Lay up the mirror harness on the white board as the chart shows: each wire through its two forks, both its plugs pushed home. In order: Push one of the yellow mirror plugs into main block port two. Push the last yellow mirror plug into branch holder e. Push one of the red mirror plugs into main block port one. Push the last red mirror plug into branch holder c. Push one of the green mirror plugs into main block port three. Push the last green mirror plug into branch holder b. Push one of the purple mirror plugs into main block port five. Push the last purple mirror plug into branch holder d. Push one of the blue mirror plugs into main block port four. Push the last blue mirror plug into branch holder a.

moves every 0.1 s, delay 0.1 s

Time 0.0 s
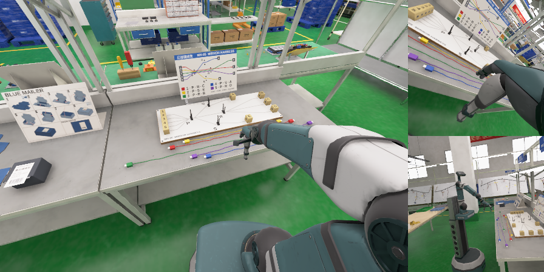C548 R544634354499600500504500600096t515488623i521606624m504606625e544533251 E503548

hold
R500498500
R500493500e500493500
R500487500e500486501
R500480500e500480500
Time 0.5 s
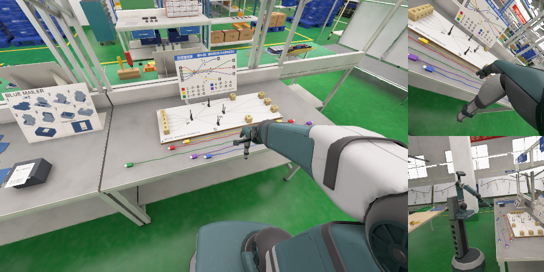C548 R544634354499600500504500600096t515488623i521606624m504606625e544534251 E503548

R500475500e500479498
R500473500e500478497
R500475500e500478498
R500478500e500478500
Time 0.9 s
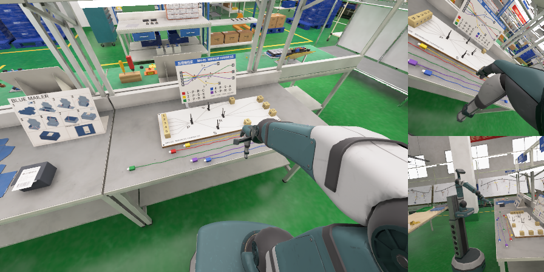C548 R544633354499600500504500600096t515488623i521606624m504606625e544534250 E503548

R500479500e500478501
R500479500e500478501
R501479500e500478501
R501478500e500478500
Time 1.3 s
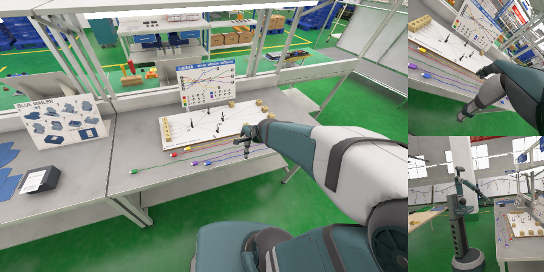C548 R544633354499600500504500600096t515488623i521606624m504606625e544534250 E503548

R500477500e500478499
R500477500e500478500
R500479500e500478501
R500479500e500478501
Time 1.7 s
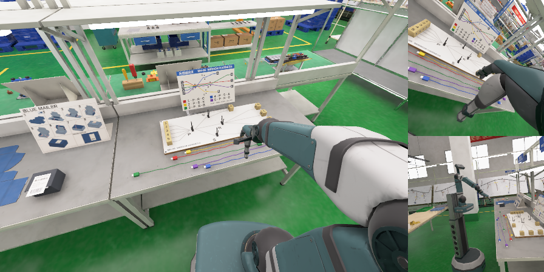C548 R544633354499600500504500600096t515488623i521606624m504606625e544534250 E503548

R500481500e500478502
R500487500e500480504
R500494500e500488504
hold
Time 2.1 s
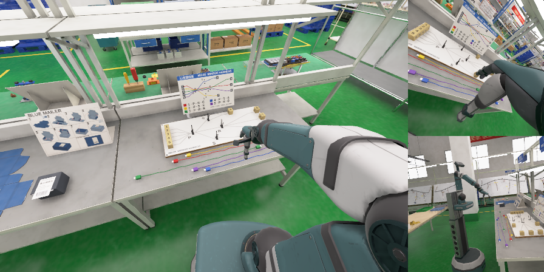C548 R544634354499600500504500600096t515488623i521606624m504606625e544534251 E503548

hold
hold
hold
hold
B502500504
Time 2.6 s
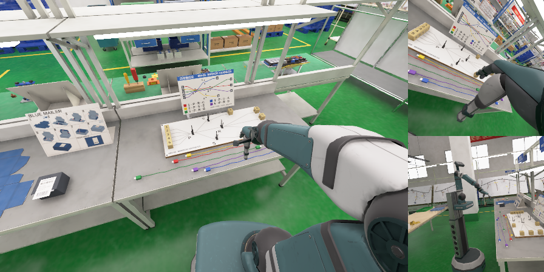C548 R544635354499600500504500600096t515488623i521606624m504606625e544533251 E503548

B507500513
B513500526
B519501537
R499500501 B524501548
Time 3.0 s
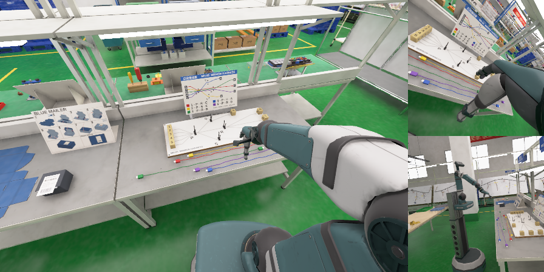C548 R544634354499600500504500600096t515488623i521606624m504606625e544533251 E503548

B528501556
B532502564
B536502572
B539503577
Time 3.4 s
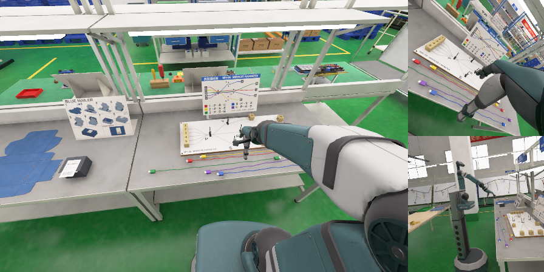C548 R543634354499600500504500600096t515488623i521606624m504606625e544533251 E503548

R499500501 B541503580
B542503582
B541503581
B540503580
